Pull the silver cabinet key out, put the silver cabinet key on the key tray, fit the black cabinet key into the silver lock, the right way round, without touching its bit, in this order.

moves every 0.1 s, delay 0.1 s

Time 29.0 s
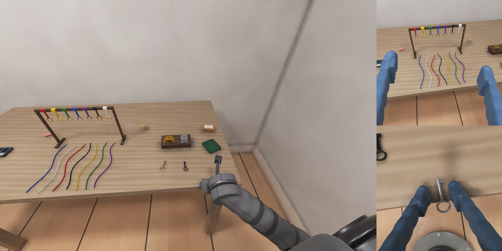C538 R520658346495582557600501508031e592638273 L346538273507538592598515487124e358591188

R499489506507507512500
R499492506506506511500
hold
hold
hold
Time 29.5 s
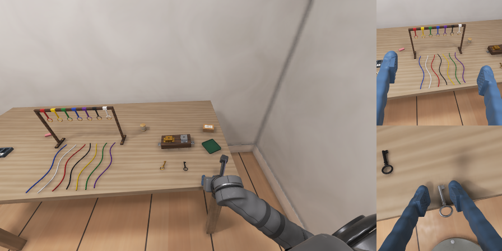C538 R520655348489577563599512502031e595637271 L345538273507538592598515487124e358591188

hold
hold
R498497504503503506494e504499493
R497494507506506513500
R496492509509509518500
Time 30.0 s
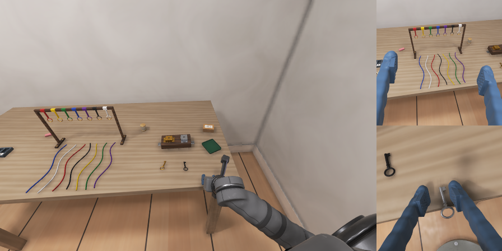C538 R519654349487574566598518499031e597636269 L345538273507538592598515487124e358591188

R497492509509509520500
R497492507510509521500
R499493503509508522500
R500494498509508522500
R502495494508507523493
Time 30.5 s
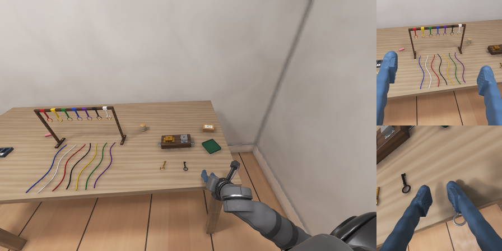C538 R519651351477562575590543491025e602634263 L345538273507538592598515487124e358591188

R504496489508507523500
R506496484508506523500
R508497478508505523500
R509498472507504524500
R510503470506504524500
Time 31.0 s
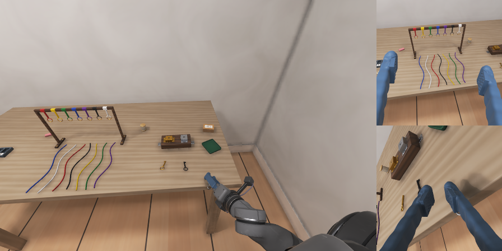C538 R521650346467545583570570490018e609628246 L345538273507538592598515487124e358591188

R511507470506503524500
R510512473506502524500
R508514477506501524500
R505516483505500524500
R503517488504500524500
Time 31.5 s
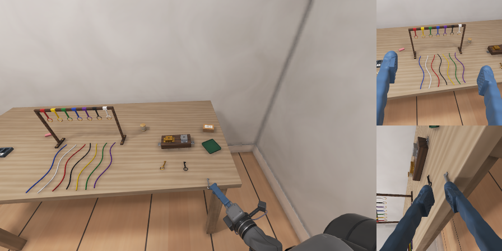C538 R525654335458524588539592494018e600622211 L345538273507538592598515487124e358591188

R501516493504499524500
R499513498504499524500
R496510504504498523500
R494507510503498522500
R492504516502498516500
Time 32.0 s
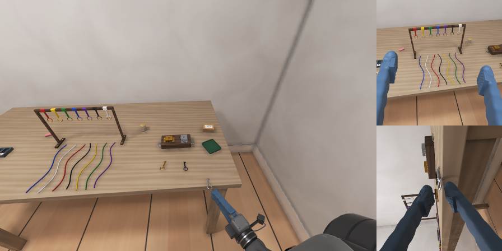C538 R525659334452506588511599499018e579626201 L345538273507538592598515487124e358591188

R490501519
R490500518
R492500514
R495500509
hold
